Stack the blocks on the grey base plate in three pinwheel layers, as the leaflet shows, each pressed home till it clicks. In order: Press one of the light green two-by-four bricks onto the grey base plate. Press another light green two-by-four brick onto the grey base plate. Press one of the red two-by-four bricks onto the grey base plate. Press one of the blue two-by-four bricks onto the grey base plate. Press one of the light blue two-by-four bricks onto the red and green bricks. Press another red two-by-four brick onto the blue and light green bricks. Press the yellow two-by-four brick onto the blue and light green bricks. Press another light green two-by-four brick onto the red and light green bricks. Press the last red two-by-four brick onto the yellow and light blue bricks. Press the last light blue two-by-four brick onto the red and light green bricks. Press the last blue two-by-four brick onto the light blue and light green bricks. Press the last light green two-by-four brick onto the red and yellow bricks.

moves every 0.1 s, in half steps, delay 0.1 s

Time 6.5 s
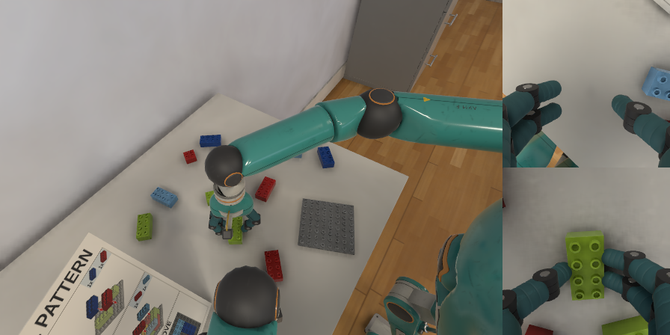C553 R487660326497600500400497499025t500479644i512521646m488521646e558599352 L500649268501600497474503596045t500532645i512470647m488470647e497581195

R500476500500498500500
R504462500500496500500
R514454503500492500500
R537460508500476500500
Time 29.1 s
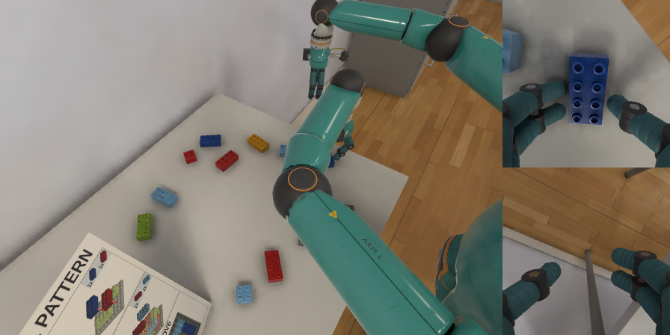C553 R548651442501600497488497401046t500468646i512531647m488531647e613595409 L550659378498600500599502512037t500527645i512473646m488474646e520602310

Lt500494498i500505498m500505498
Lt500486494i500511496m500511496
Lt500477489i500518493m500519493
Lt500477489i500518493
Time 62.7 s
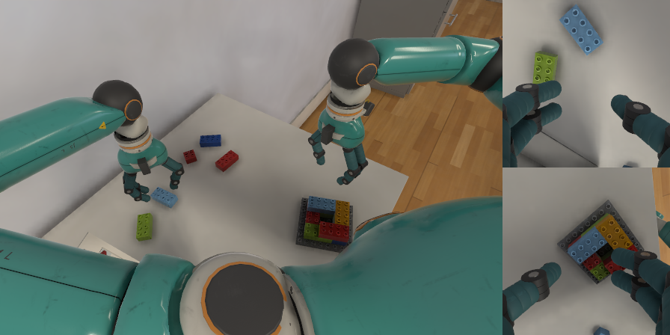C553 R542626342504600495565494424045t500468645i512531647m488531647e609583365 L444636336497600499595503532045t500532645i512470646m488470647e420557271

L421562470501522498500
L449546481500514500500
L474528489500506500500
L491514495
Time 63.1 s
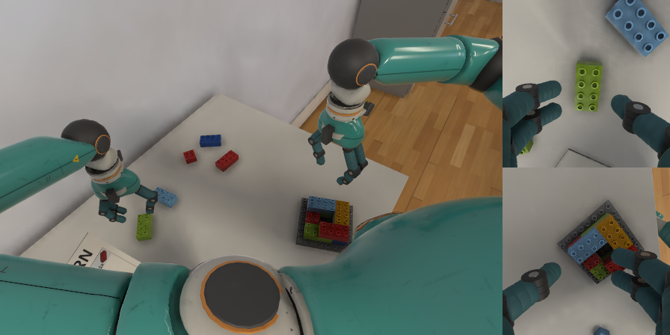C553 R542626342504600495565494424045t500468645i512531647m488531647e609583365 L429648331498600499598502519045t500532645i512470646m488470647e419558264

hold
hold
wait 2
L503514504
L504528505499502502500
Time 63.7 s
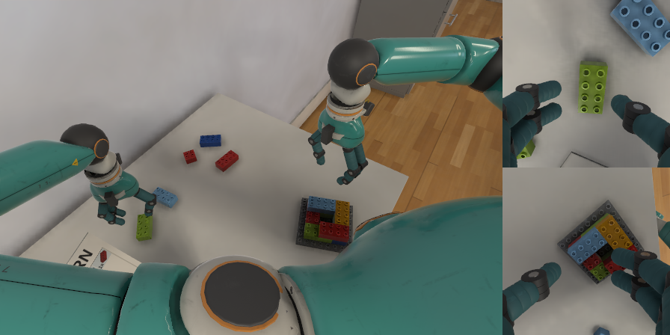C553 R542626342504600495565493424045t500468645i512531647m488531647e609583365 L429649330498600499598502519045t500532645i512470646m488470647e419559263

L505538503e501508521
L505540503t500497500i500503500m500503500
L504534502502502501500t500495499m500504499
L501524498t500497500m500503500
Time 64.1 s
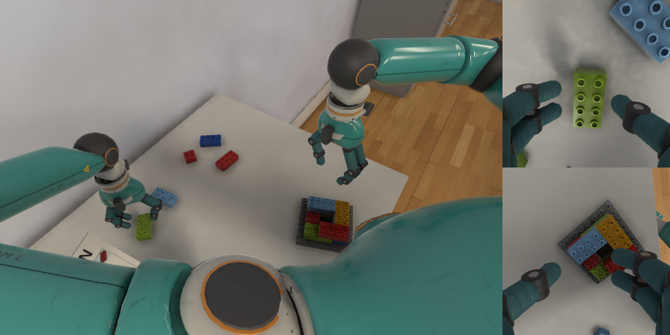C553 R542626342504600495565493424045t500468645i512531647m488531647e609583365 L430656331497600499598503518044t500531645i512470646m488470647e419561268

Lt500495499i500504499m500505499
L500502500t500501500i500501500m500500501
Lt500497500i500503500m500503500
Lt500490501i500511501m500510501
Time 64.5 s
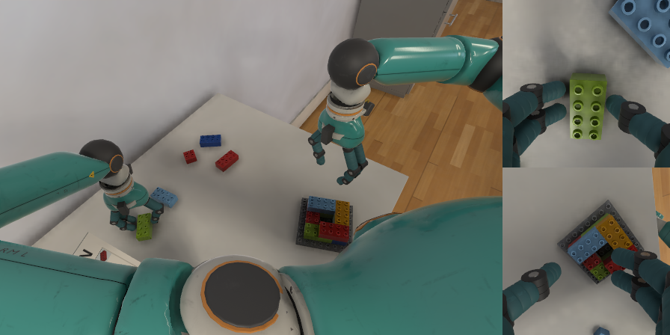C553 R542626342504600495565494424045t500468645i512531647m488531647e609583365 L430659331497600500598503517035t500527645i512474646m488474646e419562269

Lt500495500i500503500m500505499
Lt500499500i500502500m500503500
L500502500t500492497i500506498m500506498
Lt500482493i500514495m500514495
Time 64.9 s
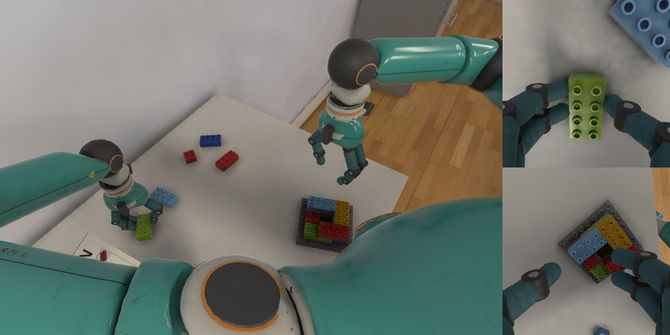C553 R542626342504600495565493424045t500468645i512531647m488531647e609583365 L430659331497600500598503517029t500524646i512477647m488478647e419562268

Lt500474488i500520492m500520492
Lt500475489i500520493
Lm500520493
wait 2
R503496506e506488501 L500486500
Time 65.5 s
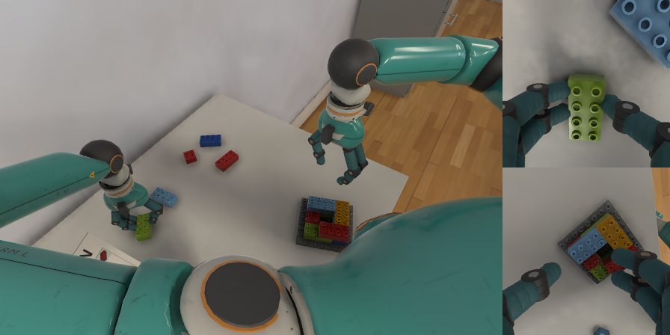C553 R542626342504600495565493424045t500468645i512531647m488531647e609583365 L430659331497600500598503517025t500521645i512479646m488479646e419562269

R511490514500502500500e517476502 L500470500
R526486536500506500500e539458502 L504452500
R539486559500510500500e558448501 L513440500
R553490577500514500500e572464497 L538438501500504500500
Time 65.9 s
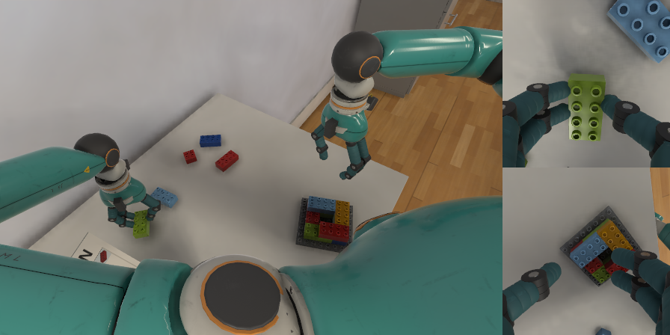C553 R544625346504600495564493423045t500468645i512531647m488531647e614578365 L430653331497600500598503517025t500521645i512479646m488479646e419560266

R560496585500516500500e572486492 L567448501498508499500
R561500590500516500500e568496490 L594466501498510499500
R561500590500516500500 L613486500498512499500
R561500590500516500500 L624496499500514500500
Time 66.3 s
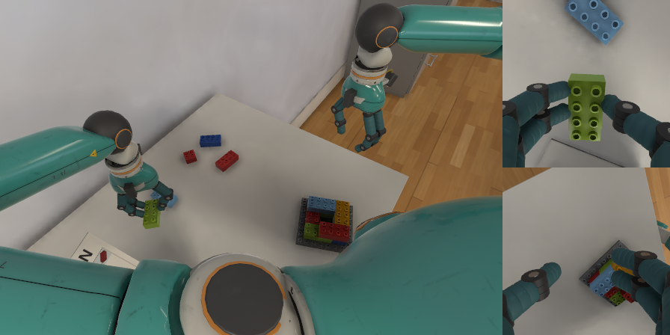C553 R557623364503600494554493416045t500468645i512531647m488531647e629573364 L444642331497600500599503512025t500521645i512479646m488479646e419557266

R562502589500514500500 L627498498500514500500
R556510579500514500500 L627500498498514499500e515514584
R545512566502512501500 L626500500499512497500e526514594
R529512544 L624500499499512497500e539518603
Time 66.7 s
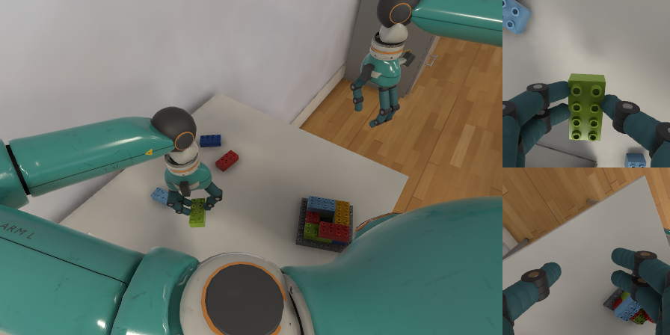C553 R570624383502600493545493411045t500468645i512531647m488531647e638573361 L471642331497600500600503502025t500521645i512479646m488479646e421560281

R515510523501504498500 L625500497498514499500
R504504509 L624498499500514500500
L625502497500514500500
L626502500501514498500e592518606
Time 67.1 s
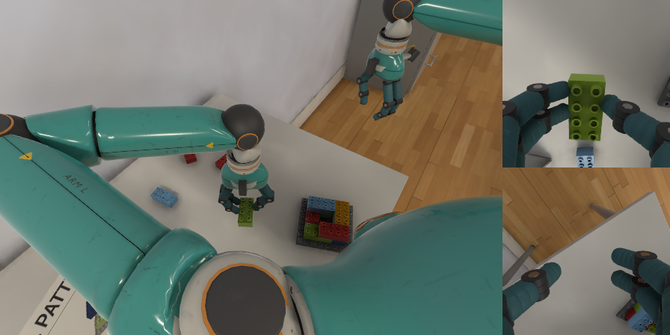C553 R574626389503600493541493409045t500468645i512531647m488531647e639574361 L499642330497600500600503492025t500521645i512479646m488479646e432565305

L622502500501514498500e602512595
L609508498498512499500e596516579
L591512498498510499500
L559512499
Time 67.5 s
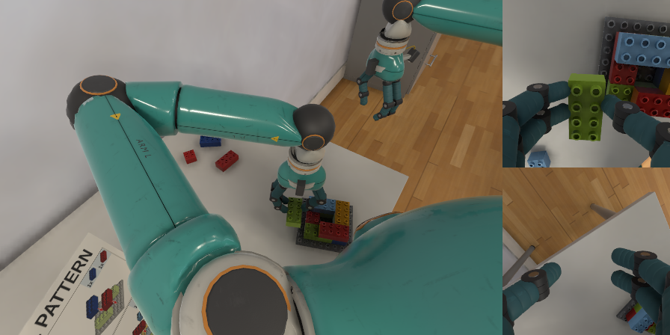C553 R574626389503600494541493409045t500468645i512531647m488531647e639574361 L525643330497600499598503482025t500521645i512479646m488479646e453569327

L530508500501504498500
L510506498
hold
hold
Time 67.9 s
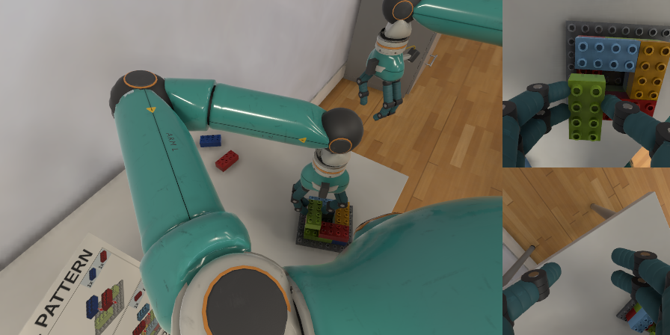C553 R574626389503600494541493409045t500468645i512531647m488531647e639574361 L533644329497600499598503478025t500521645i512479646m488479646e462571332

hold
L498506499502500501500
L499512497504502502500
L499520497
L498524499502502501500
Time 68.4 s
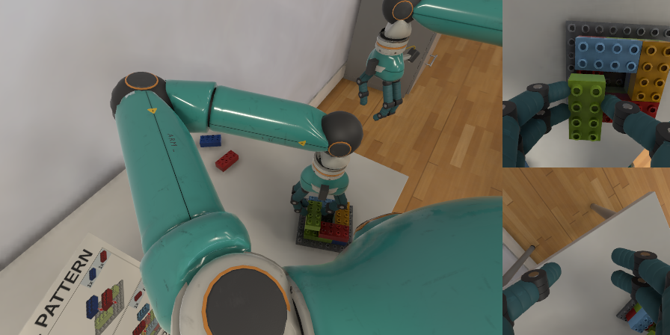C553 R574626389503600494541493409045t500468645i512531647m488531647e639574361 L533646329497600501597503478025t500521645i512479646m488479646e462572332

L502524501
L505520503
L504516502
L502512501
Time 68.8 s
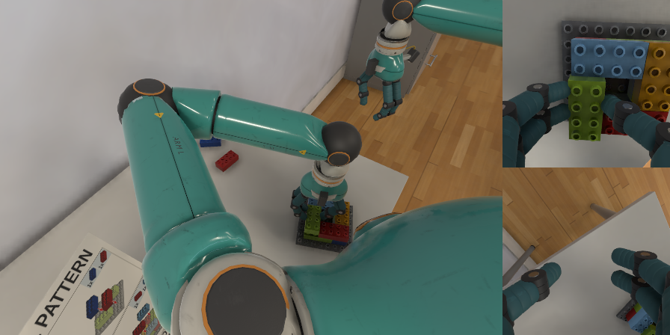C553 R574626389503600494541493409045t500468645i512531647m488531647e639574361 L534651329496600501597504477025t500521645i512479646m488479646e463576332

L498514499
L497516496
L496522495
L496528495499500502500
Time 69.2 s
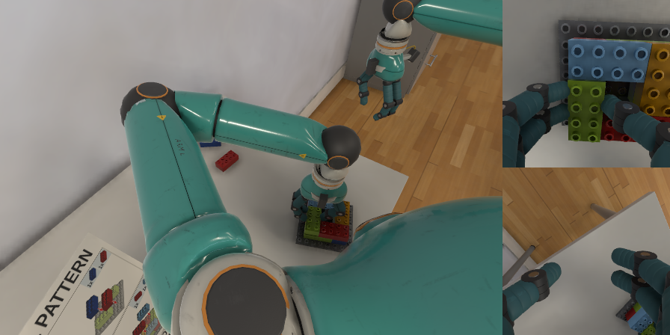C553 R574626389503600494541493409045t500468645i512531647m488531647e639574361 L534652329497600502597504477025t500521644i512479646m488479646e463577332

L496530495
L496530495498498504500
L496530495
L495530497499500502500
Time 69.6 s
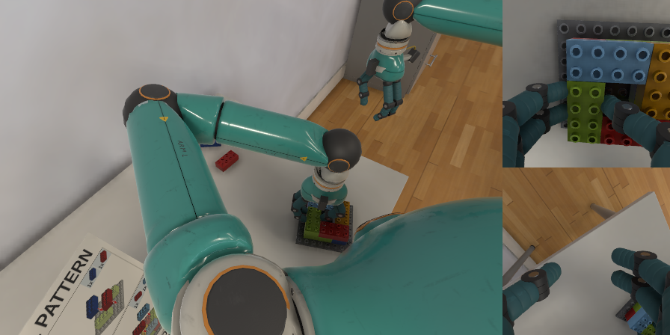C553 R574626389503600494541493409045t500468645i512531647m488531647e639574361 L534654329496600503597505477025t500520644i512478646m488478646e464578333

L493528496
hold
L495524497t500483494i500515496m500516496
L496516498t500494498i500505499m500506499
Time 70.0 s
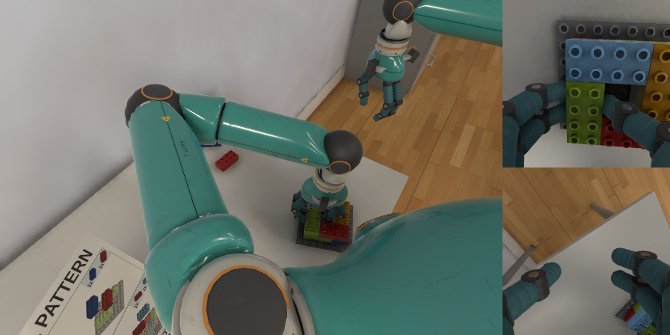C553 R574626389503600494541493409045t500468645i512531647m488531647e639574361 L534654329495600504597505477025t500520643i512478646m488478646e464578333

L498508499t500501500i500499500m500499500
L498504499t500502500i500498500m500498500
L500498500i500498500m500498500
L500496500
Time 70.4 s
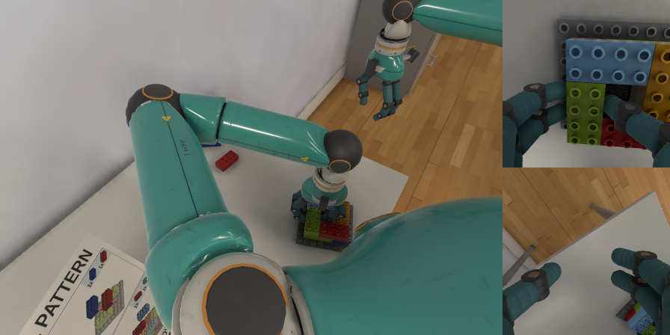C553 R574626389503600494541493409045t500468645i512531647m488531647e639574361 L534654329495600503597506477030t500523644i512476646m488476646e464578333

L500496500
L500488500
L499478502
L498466504e495470497
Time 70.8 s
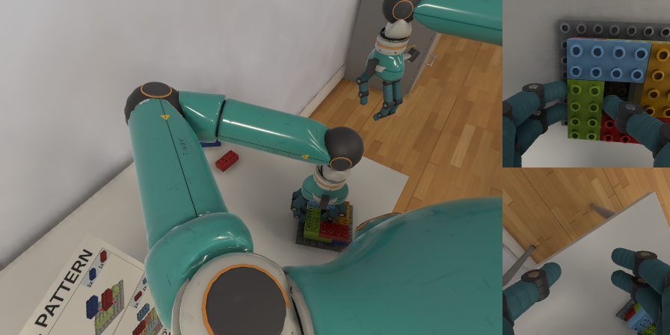C553 R574626389503600494541493409045t500468645i512531647m488531647e639574361 L534652329495600503597506477031t500523644i512475646m488475646e464577333

L491458509498502499500t500505501i500496500m500495500e492462494
L474462525498508499500t500507501i500495500m500494500
L453474543498512499500t500507501i500495500
L429486563498518499500t500505501
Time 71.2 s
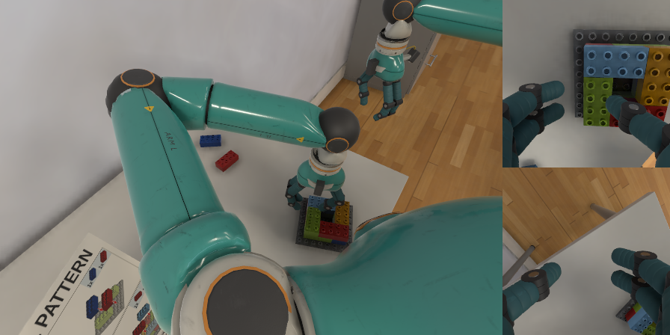C553 R574626389503600494541493409045t500468645i512531647m488531647e639574361 L530644333495600502596505473039t500528644i512472646m488471647e461570331

L416498576498522499500
L409502581498524499500
L408502583498524499500
L408502583498524499500t500501500
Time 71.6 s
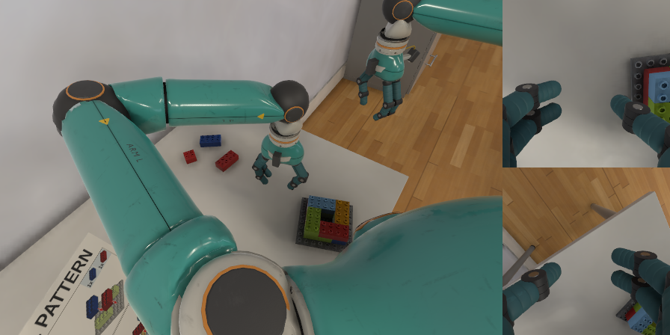C553 R574626389503600494541493409045t500468645i512531647m488531647e639574361 L512643350496600501591504458044t500531645i512470646m488469647e447568322

L408504583498526499500
L408506583500526500500e485500485
L410512582500524500500e491502491
L419518573500522500500
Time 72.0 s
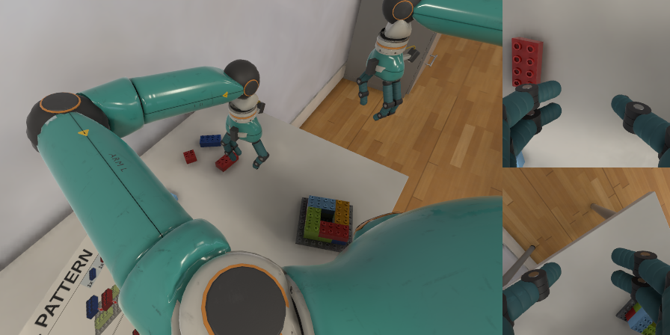C553 R574626389503600494541493409045t500468645i512531647m488531647e639574361 L491644368497600501581502442045t500532645i512470646m488469647e441569317

L433526560500518500500
L457524539500512500500
L479516519500508500500
L495508506
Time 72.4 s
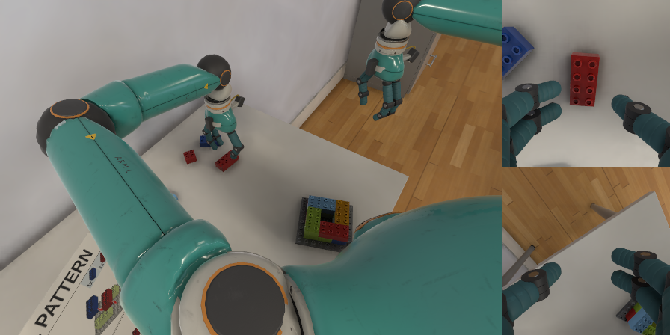C553 R574626389503600494541493409045t500468645i512531647m488531647e639574361 L479649379498600500574501433045t500532645i512469646m488469647e442572317

L499504502
hold
hold
L500512500502500501500
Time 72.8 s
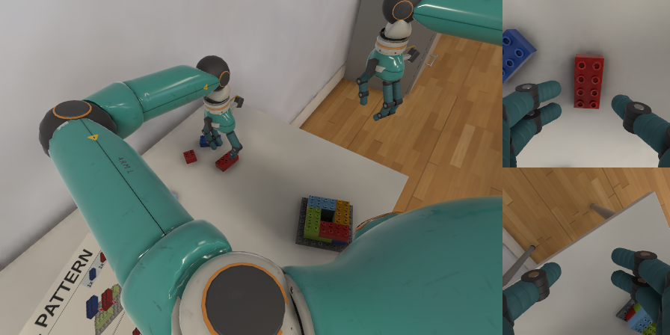C553 R574626389503600494541493409045t500468645i512531647m488531647e639574361 L479649380498600500574502432045t500532645i512469646m488469647e442573318

L500524500
L503536499503500499500
L502538501t500497500i500503500m500503500
L500532500t500495499m500504499
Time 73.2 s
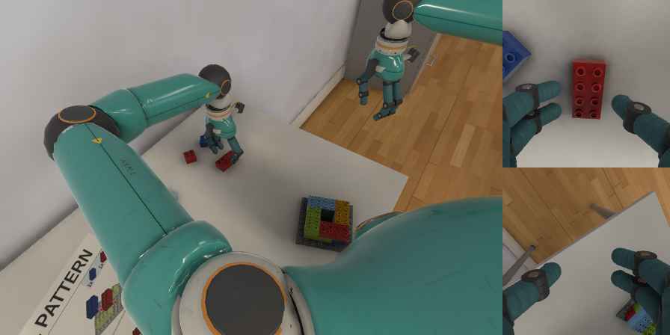C553 R574626389503600494541493409045t500468645i512531647m488531647e639574361 L479655380498600502574503432045t500532645i512469646m488469647e442575318

L500520500t500497500m500503500
L500510500t500494499i500504499m500505499
Lt500488497i500509498m500509498
Lt500501501i500500501m500499501
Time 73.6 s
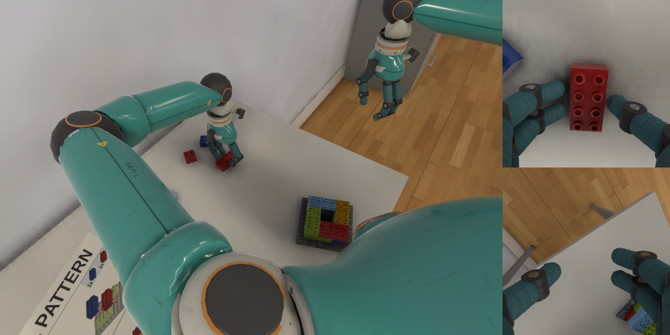C553 R574626389503600494541493409045t500468645i512531647m488531647e639574361 L479659380498600502574503432035t500526645i512473646m488474646e443578318

Lt500500501i500501501m500501501
Lt500499500i500501500m500502500
Lt500486496i500510497m500511497
Lt500477491i500517494m500518494
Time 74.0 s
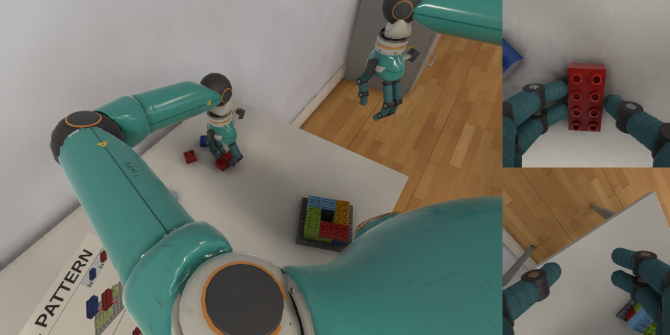C553 R574626389503600494541493409045t500468645i512531647m488531647e639574361 L479659380498600502574503432030t500524645i512476646m488477646e443578318

Lt500477490i500518494m500518494
Lt500478491i500519495m500519494
hold
Li500518494
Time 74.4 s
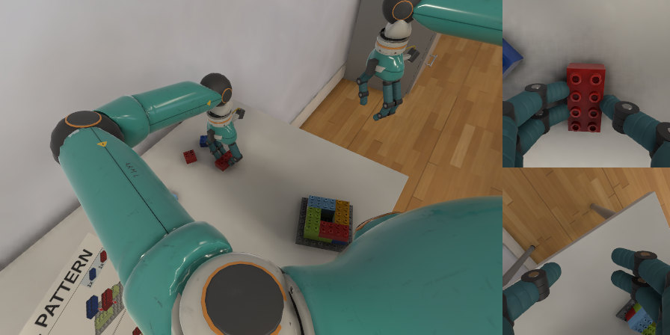C553 R574626389503600494541493409045t500468645i512531647m488531647e639574361 L479659380498600502574503432026t500521644i512478646m488478646e443578318

hold
L500498500
L500488500
L500472500
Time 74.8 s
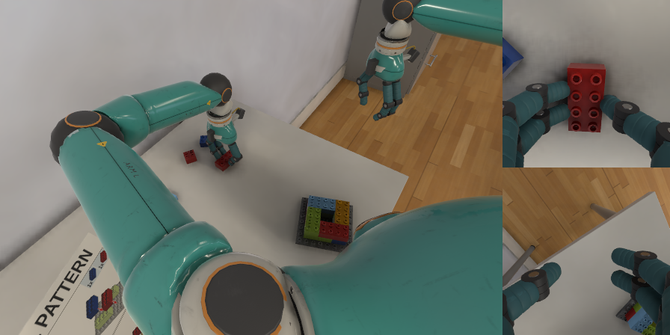C553 R574626389503600494541493409045t500468645i512531647m488531647e639574361 L479658380498600502574503432026t500521644i512478646m488478646e443578318

L503452499500502500500
L510438494500504500500
L530436482500512500500
L551444468500522500500
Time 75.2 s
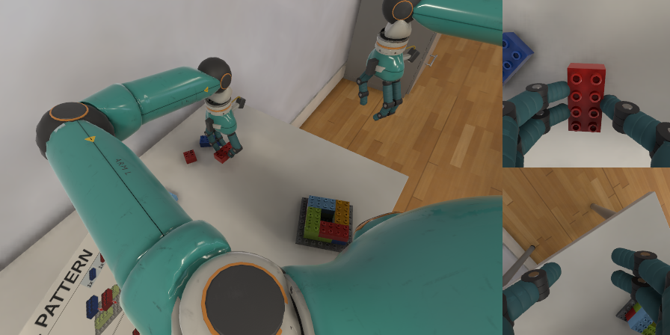C553 R574626389503600494541493409045t500468645i512531647m488531647e639574361 L480647379498600502572503431026t500521644i512478646m488478646e441573317

L573464454500532500500
L588484444500540500500e512482511
L597496440500542500500
L595498439500542500500
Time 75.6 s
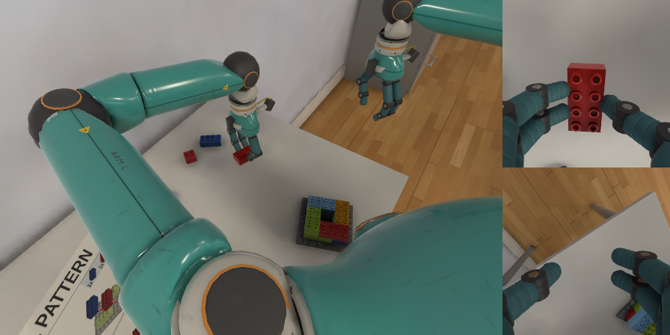C553 R574626389503600494541493409045t500468645i512531647m488531647e639574361 L497641368498600504551504414026t500521644i512478646m488478646e442568317

L595500439500544500500
L597500440499544497500
L597500438499542497500
L595500439500542500500
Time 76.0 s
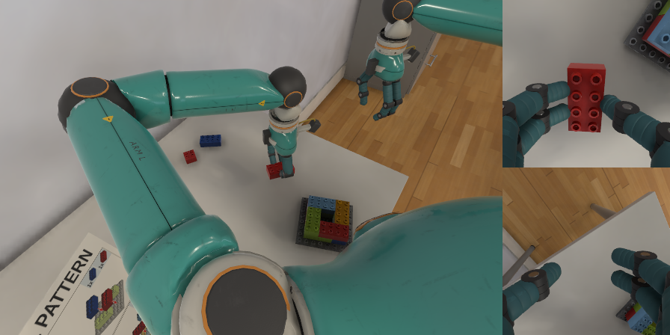C553 R574626389503600494541493409045t500468645i512531647m488531647e639574361 L518641355500600504521504402026t500521644i512478646m488478646e449568323

L597502440500544500500e565500540
L595504439499542497500e570502539
L585508445499538497500
L569514454500532500500
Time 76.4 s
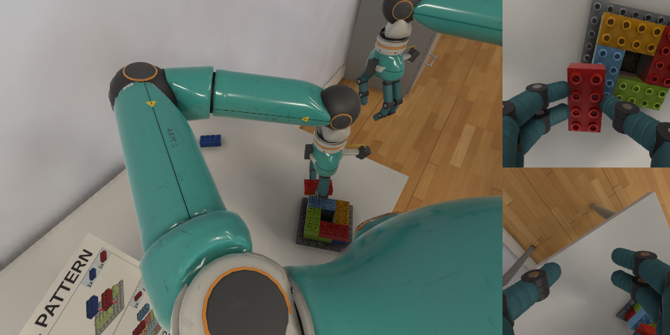C553 R574626389503600494541493409045t500468645i512531647m488531647e639574361 L539641341502600504489504401025t500521644i512478646m488478646e463568332

L546512472500520500500
L523510485499510497500
hold
L501502498
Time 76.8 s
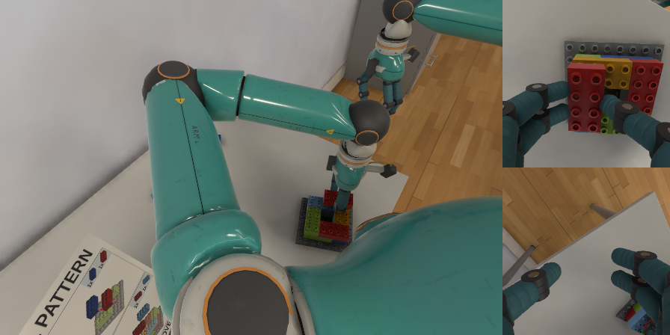C553 R574626389503600494541493409045t500468645i512531647m488531647e639574361 L547644335503600504476505403025t500521644i512478646m488478646e472571336

L500500500500500500500
hold
L499500502
L499504502501500503500
L498508504
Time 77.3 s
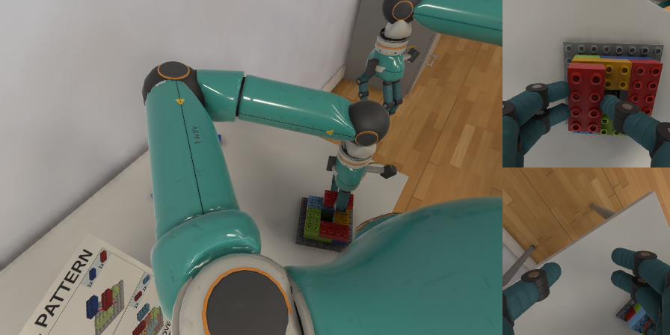C553 R574626389503600494541493409045t500468645i512531647m488531647e639574361 L547644336502600504476505403025t500521644i512478646m488478646e472571336

L499510502
L500512500499498502500
L500512500
L500512500500500500500
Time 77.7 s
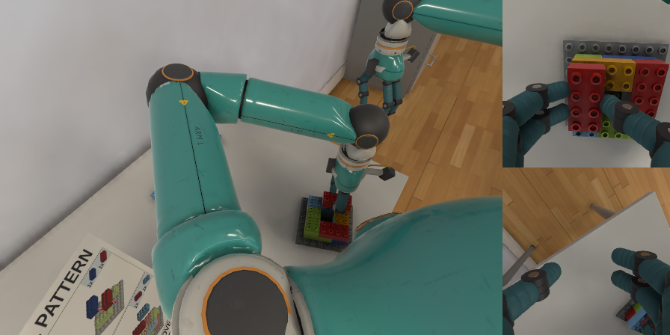C553 R574626389503600494541493409045t500468645i512531647m488531647e639574361 L547646336501600504476504403025t500521644i512478646m488478646e473572336

L500514500
L498518499
L498524499502500501500
L498530499502500501500
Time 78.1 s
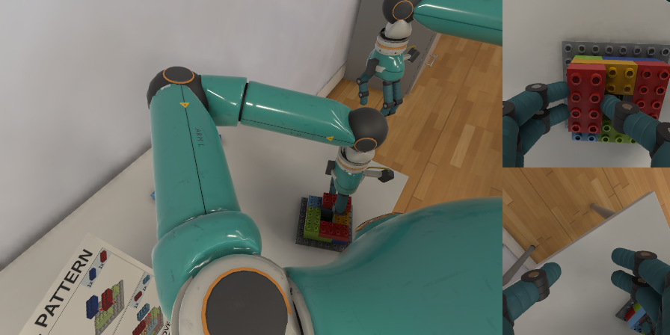C553 R574626389503600494541493409045t500468645i512531647m488531647e639574361 L547648336501600505476505403025t500521644i512478645m488479646e473573336

L498532499
L496534500500500500500
hold
hold
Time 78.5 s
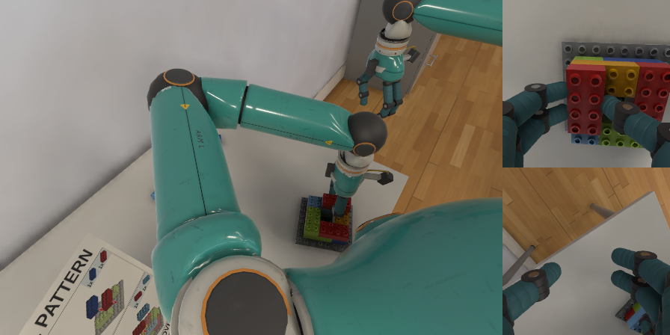C553 R574626389503600494541493409045t500468645i512531647m488531647e639574361 L547649336502600507476507403025t500520643i512478645m488478645e473574336

L497522501t500484494i500514496m500514496
L497510501t500494498i500505499m500505499
L497504501t500501500i500499500m500499500
L500500500t500501500i500498500m500499500
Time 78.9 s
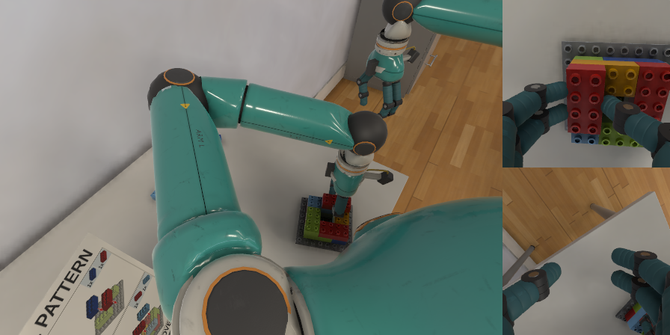C553 R574627389503600494541493409045t500468645i512531647m488531647e639574361 L547649336501600506476506403027t500521643i512477645m488478646e473574336

Lt500501500i500499500m500499500
L500498500
L499490502
L499478502
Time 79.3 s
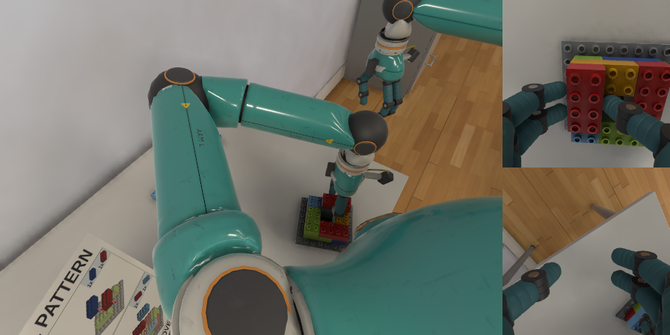C553 R574626389503600494541493409045t500468645i512531647m488531647e639574361 L547648336501600506476506403030t500523643i512475645m488476646e473574336

L497464501500498500500t500499500
L488456501500492500500t500505500i500496500m500495500
L466462505500474500500t500507502i500495501m500494501
L440474507500454500500t500508502i500495501
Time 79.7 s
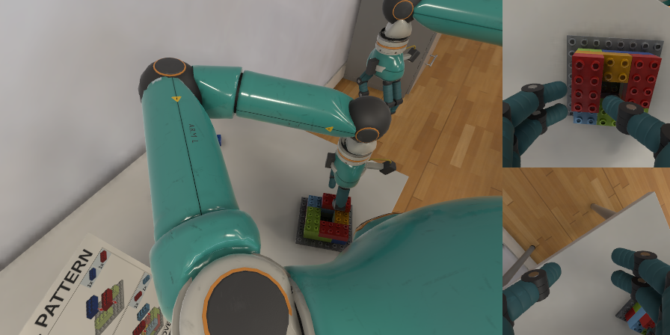C553 R574626389503600494541493409045t500468645i512531647m488531647e639574361 L545640336501600506481506402034t500525643i512474645m488474646e472569336

L413486511500434500500m500496501e424480463
L394496513499418502500i500498501m500498500e409484450
L385500513497412501500t500502500e408490439
L383500514497412501500i500499500
